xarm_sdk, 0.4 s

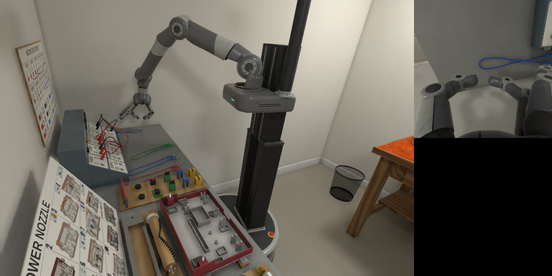R 602 -370 88, 11 3 -99, 99 0 11, 19, tips 0 -22 158, 30 119 162, 0 20 160, -30 125 157. Base. Camera 566 1036 609, -26 -87 -43, -96 26 6
arm.set_servo_cartesian([602.2, -370.0, 88.2, 173.6, -1.8, 90.0])
arm.set_gripper_position(108)
arm.move_thumb(0.0, -22.3, 158.0)
arm.move_index(30.3, 118.7, 162.2)
arm.move_middle(0.0, 20.5, 160.0)
arm.move_ring(-30.3, 124.7, 156.8)
base.move(0.0, 0.0, 0.0)

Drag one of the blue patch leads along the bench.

arm.set_servo_cartesian([605.6, -375.0, 72.8, 174.6, 0.0, 91.9])
arm.set_gripper_position(107)
arm.move_thumb(0.0, -22.2, 158.1)
arm.move_index(30.3, 124.2, 156.6)
arm.move_middle(0.0, 20.3, 159.9)
arm.move_ring(-30.3, 124.6, 157.5)
